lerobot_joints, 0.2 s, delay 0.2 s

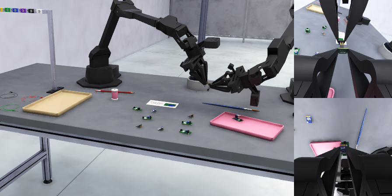R joints 55 33 67 23 60 -28, 335 48 121, -7 50 -87, -96 20 20, 11. L joints 33 21 109 79 63 69, 333 82 107, -27 -86 -42, -96 20 21, 19. Camera 1492 97 413, -93 -21 -30, -23 97 2
{"right_j1.pos": 55.3, "right_j2.pos": 32.7, "right_j3.pos": 67.0, "right_j4.pos": 23.4, "right_j5.pos": 59.6, "right_j6.pos": -28.2, "right_grip.pos": 16, "left_j1.pos": 32.8, "left_j2.pos": 20.9, "left_j3.pos": 109.4, "left_j4.pos": 79.1, "left_j5.pos": 62.9, "left_j6.pos": 69.3, "left_grip.pos": 29}

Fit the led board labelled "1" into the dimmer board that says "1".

{"right_j1.pos": 55.4, "right_j2.pos": 33.3, "right_j3.pos": 65.9, "right_j4.pos": 23.1, "right_j5.pos": 60.1, "right_j6.pos": -27.9, "right_grip.pos": 1, "left_j1.pos": 32.8, "left_j2.pos": 20.9, "left_j3.pos": 109.3, "left_j4.pos": 79.5, "left_j5.pos": 63.0, "left_j6.pos": 69.3, "left_grip.pos": 13}
